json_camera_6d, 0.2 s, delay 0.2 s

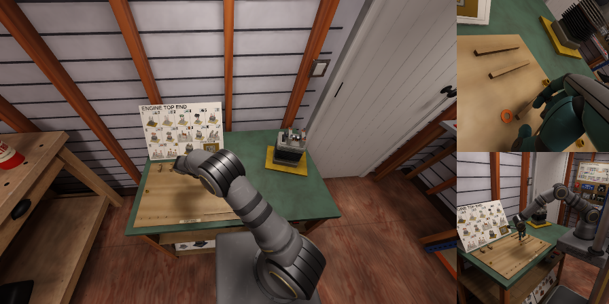R -83 138 815, 0 65 76, 94 -25 22, 16, tips 14 19 90, 14 60 91, 5 36 62. Base. Camera 745, 0 -65 -76
{"arm": {"position": [-0.083, 0.138, 0.815], "rotation": [-0.335, -0.713, 0.616, 0.942, -0.250, 0.223], "gripper": 0.016, "thumb": [0.014, 0.019, 0.090], "index": [0.014, 0.060, 0.091], "middle": [0.005, 0.036, 0.062]}, "base": [0.000, 0.000, 0.000]}

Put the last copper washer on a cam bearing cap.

{"arm": {"position": [-0.087, 0.143, 0.845], "rotation": [-0.334, -0.718, 0.611, 0.943, -0.252, 0.219], "gripper": 0.017, "thumb": [0.014, 0.019, 0.090], "index": [0.014, 0.060, 0.091], "middle": [0.005, 0.036, 0.062]}, "base": [0.000, 0.000, 0.000]}
